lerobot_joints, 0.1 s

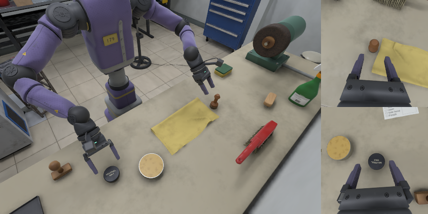R joints 48 62 -68 93 34 -39 -128, 453 -282 890, 68 -1 -73, -2 -100 0, 68. L joints 40 54 -51 104 25 -64 -120, 447 247 917, 66 14 -74, 20 -98 -1, 49. Torso joints 403. Camera 727 -277 1414, -51 42 -75, 63 77 1
{"right_j1.pos": 48.4, "right_j2.pos": 62.3, "right_j3.pos": -67.9, "right_j4.pos": 93.2, "right_j5.pos": 34.3, "right_j6.pos": -39.3, "right_j7.pos": -128.0, "right_grip.pos": 100, "left_j1.pos": 39.5, "left_j2.pos": 54.4, "left_j3.pos": -50.8, "left_j4.pos": 104.0, "left_j5.pos": 24.6, "left_j6.pos": -63.8, "left_j7.pos": -120.5, "left_grip.pos": 72, "t1.pos": 403.5}

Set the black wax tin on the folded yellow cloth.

{"right_j1.pos": 47.2, "right_j2.pos": 59.3, "right_j3.pos": -68.4, "right_j4.pos": 88.1, "right_j5.pos": 32.9, "right_j6.pos": -36.3, "right_j7.pos": -128.3, "right_grip.pos": 100, "left_j1.pos": 39.8, "left_j2.pos": 51.4, "left_j3.pos": -51.5, "left_j4.pos": 96.8, "left_j5.pos": 23.5, "left_j6.pos": -59.2, "left_j7.pos": -121.6, "left_grip.pos": 72, "t1.pos": 403.5}
